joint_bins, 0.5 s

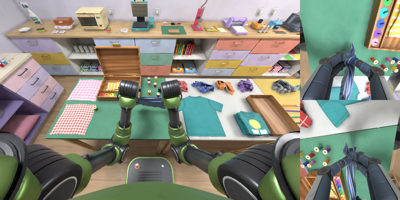R joints -22 14 133 -18 -103 -165, 496 -93 974, 11 0 -99, -99 6 -10, 0, tips 0 -6 144, 12 5 146, -12 5 146. L joints -22 14 133 -17 -102 -167, 498 92 974, 11 0 -99, 99 2 11, 0, tips 0 7 143, 12 -6 147, -12 -5 147. Torso joints 538. Base. Head 0 55. Camera 105 0 1533, 57 0 -82, 0 -100 0

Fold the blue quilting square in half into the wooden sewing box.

131 140 122 129 128 124 0 128 128 128 128 128 128 128 128 128 130 139 122 127 127 126 0 128 128 128 128 128 128 128 128 128 128 128 128 128 128 128
